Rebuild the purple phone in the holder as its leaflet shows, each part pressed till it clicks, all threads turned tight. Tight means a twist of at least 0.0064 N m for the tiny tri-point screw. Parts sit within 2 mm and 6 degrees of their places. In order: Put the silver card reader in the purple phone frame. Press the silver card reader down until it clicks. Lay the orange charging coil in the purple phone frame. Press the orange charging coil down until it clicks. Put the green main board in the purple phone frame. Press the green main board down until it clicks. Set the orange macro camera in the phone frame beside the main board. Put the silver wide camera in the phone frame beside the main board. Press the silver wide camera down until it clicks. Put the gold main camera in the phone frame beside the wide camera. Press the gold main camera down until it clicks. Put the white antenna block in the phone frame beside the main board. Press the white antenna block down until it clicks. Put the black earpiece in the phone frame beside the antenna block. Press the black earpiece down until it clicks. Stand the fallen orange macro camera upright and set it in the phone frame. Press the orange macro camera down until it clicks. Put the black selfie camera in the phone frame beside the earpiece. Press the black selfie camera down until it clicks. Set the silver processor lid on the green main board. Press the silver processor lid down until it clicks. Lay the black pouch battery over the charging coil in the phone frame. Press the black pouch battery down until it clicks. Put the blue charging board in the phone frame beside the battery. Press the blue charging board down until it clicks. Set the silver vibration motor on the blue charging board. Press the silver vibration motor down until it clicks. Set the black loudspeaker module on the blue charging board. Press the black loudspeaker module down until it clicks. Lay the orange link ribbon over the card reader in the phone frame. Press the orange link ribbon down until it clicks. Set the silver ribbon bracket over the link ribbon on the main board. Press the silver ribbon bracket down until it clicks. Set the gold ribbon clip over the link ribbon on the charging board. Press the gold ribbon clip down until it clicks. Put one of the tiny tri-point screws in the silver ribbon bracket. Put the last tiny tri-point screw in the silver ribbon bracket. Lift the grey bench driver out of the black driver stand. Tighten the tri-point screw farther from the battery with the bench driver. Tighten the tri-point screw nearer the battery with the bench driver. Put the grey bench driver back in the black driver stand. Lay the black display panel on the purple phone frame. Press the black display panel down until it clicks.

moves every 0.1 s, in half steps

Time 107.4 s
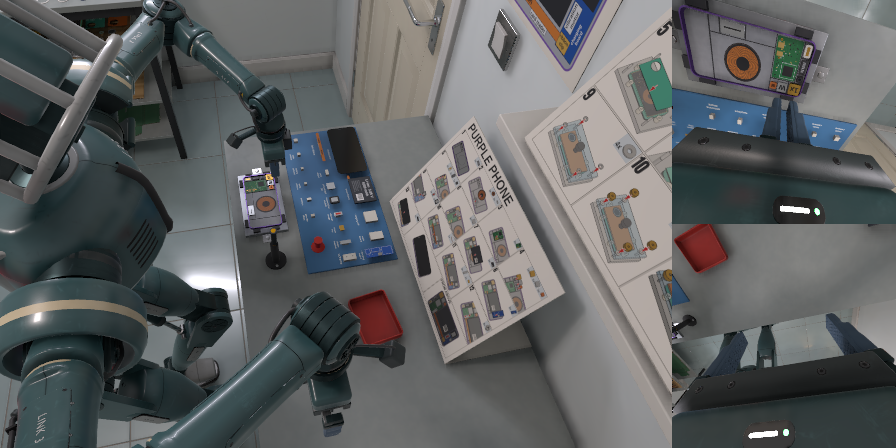C555 R501682306501600501520500402110e447615254 L475737454502600500481500598014e414666500

L597492490500500500514
L603498489e587504467
L602502491500500500503
L592504492
L578506492502498498500
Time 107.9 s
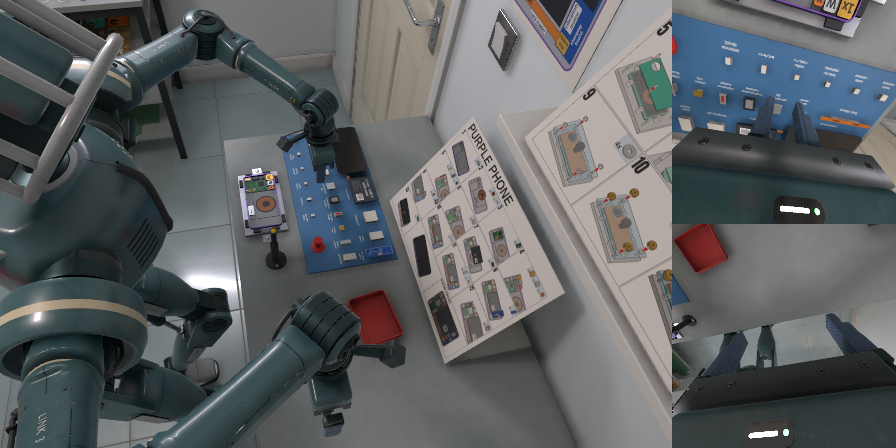C555 R501682306501600501520500402110e447615254 L502737451501600500481500598027e436668490

L552510495
L528512499
L510512501
L502508500
hold
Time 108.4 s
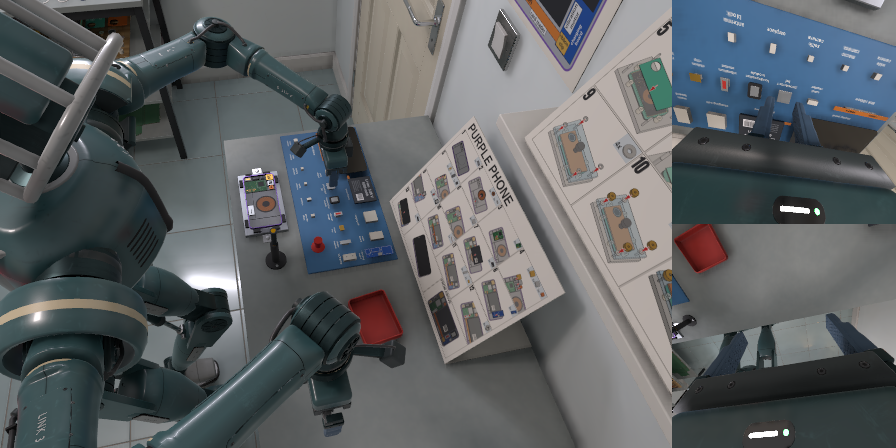C555 R501682306501600501520500402110e447615254 L507740451502600501480500598027e442670486

hold
hold
L500502500
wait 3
L498510500
L498518500
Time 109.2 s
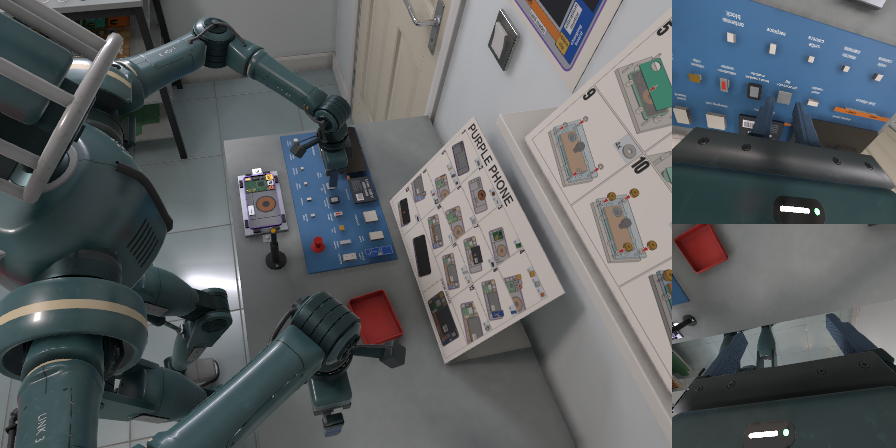C555 R501682306501600501520500402110e447615254 L507741451502600500480500598027e442671486

L498524500
L500524502
L500520502
L500516500
hold
